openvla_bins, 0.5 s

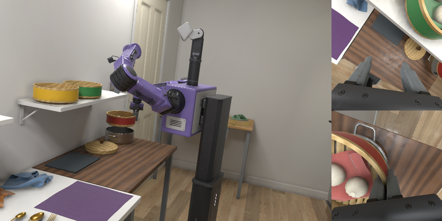R -223 63 2240, -13 98 18, 97 9 20, 9. L -251 -112 1604, -39 88 26, -10 -32 94, 64. Base. Camera 1457, 11 -98 -18

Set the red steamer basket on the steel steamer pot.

125 139 130 128 128 128 0 128 128 128 128 128 128 175 128 128 128
